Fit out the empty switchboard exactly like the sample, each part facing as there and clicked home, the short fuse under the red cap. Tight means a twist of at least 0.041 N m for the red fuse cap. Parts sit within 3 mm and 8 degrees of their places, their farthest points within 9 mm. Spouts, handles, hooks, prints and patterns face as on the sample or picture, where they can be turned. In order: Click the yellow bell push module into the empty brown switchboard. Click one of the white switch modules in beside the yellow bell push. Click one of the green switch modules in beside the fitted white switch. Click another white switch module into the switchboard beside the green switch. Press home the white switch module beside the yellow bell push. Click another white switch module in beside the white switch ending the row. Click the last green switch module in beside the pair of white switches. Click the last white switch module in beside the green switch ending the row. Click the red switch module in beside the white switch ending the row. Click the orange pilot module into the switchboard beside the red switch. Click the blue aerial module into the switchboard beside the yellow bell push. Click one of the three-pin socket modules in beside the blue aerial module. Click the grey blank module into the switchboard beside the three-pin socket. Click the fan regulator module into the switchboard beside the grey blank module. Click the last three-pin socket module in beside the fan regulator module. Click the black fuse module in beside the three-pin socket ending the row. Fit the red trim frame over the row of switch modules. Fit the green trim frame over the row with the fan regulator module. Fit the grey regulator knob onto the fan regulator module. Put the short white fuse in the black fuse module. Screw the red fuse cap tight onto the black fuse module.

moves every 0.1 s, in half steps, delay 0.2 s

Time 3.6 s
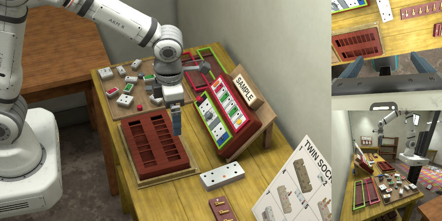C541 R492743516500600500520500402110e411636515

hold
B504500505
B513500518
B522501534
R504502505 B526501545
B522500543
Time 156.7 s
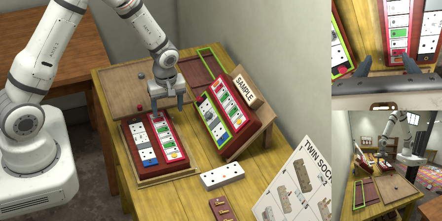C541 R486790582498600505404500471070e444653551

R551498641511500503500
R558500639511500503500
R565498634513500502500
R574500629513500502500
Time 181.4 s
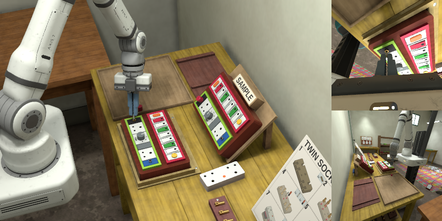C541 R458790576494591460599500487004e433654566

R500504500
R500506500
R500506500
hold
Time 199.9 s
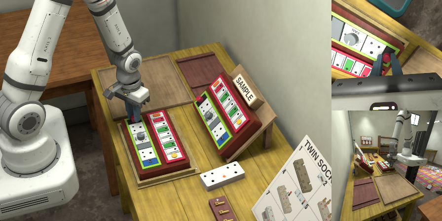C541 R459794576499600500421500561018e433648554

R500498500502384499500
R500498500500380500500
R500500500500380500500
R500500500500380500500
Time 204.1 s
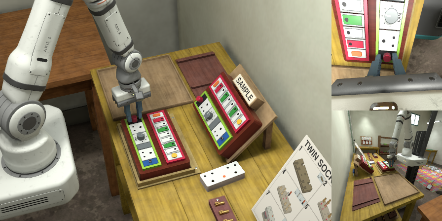C541 R459794576500600500416500446025e433648554

R500500500500386500496
R500500500500426500500
R500500500500468500496
R500500500500494500496
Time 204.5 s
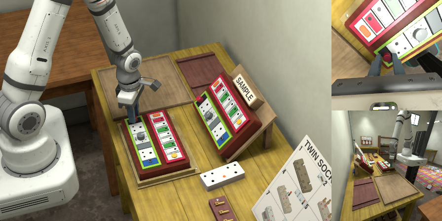C541 R459794576500600500480500402021e433648554

hold
R500500500500500500496
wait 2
R500500500500508500500
R500502500500546500500
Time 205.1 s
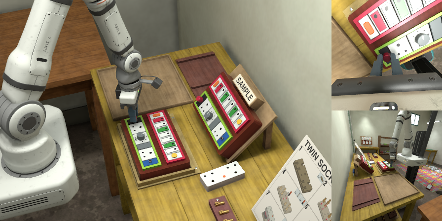C541 R459794576500600500486500401018e433648554

R500502500500590500500
R500502500500616500500
R500502500500622500500
R500504500500622500500
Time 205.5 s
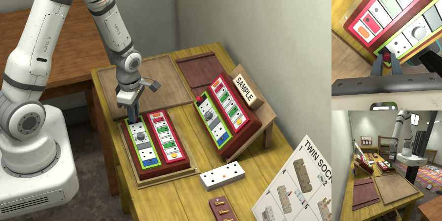C541 R459794576500600500458500409018e433648554

R500504500500622500500
R500504500500622500500
R500504500501622502500
R500502500500622500500
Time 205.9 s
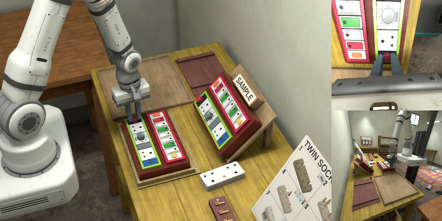C541 R459794576500600500405500470018e433648554

R500502500500614500500
R501502502500576500500
R500502500500534500500
hold
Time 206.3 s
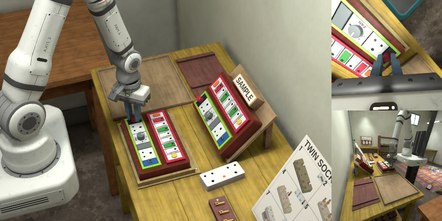C541 R458794576500600500412500548018e433648554

hold
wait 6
R500500500500500500511
R500496500
R500486500
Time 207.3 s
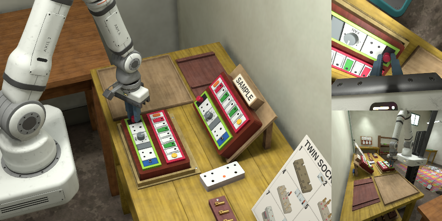C541 R459794576500600500420500561018e433648554

R500470500500500500540
R499446498500500500534
R499424498
R499406498
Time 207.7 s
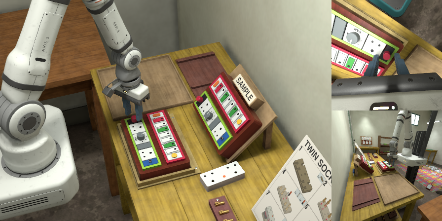C541 R459790576500600500420500561040e431646552

R498404501
R500420500
R500442500
R500468500
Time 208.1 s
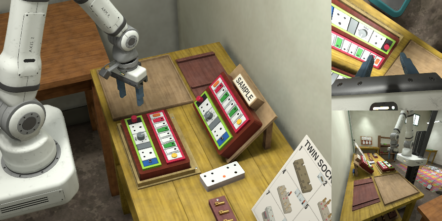C541 R459772576500600500420500561061e419638542

hold
hold
hold
hold
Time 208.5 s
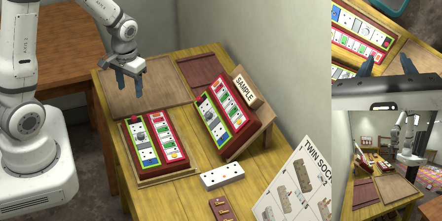C541 R459767576500600500420500561061e414636537

hold
hold
hold
hold
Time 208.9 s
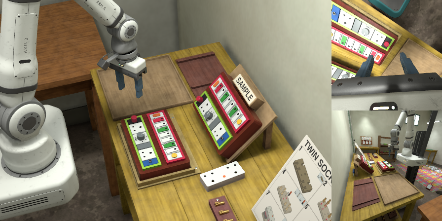C541 R459767576500600500420500561061e414636537

hold
hold
hold
hold
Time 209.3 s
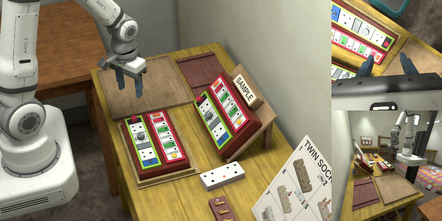C541 R459767576500600500420500561061e414636537

done
